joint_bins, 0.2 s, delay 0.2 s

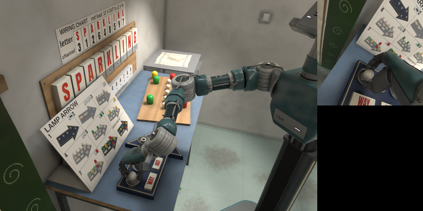R joints 78 28 -86 80 43 -92 99, 661 -141 60, 1 0 -100, 68 -73 0, 34, tips 15 22 124, 24 71 125, 7 71 125, -10 40 62, -22 40 56. Torso joints 700. Base. Camera 840 417 758, -37 -75 -55, -90 43 3

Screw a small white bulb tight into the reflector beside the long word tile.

127 146 130 132 152 180 46 91 128 128 128 128 128 128 128 128 128 128 128 129 128 128 128 128 128 128 128
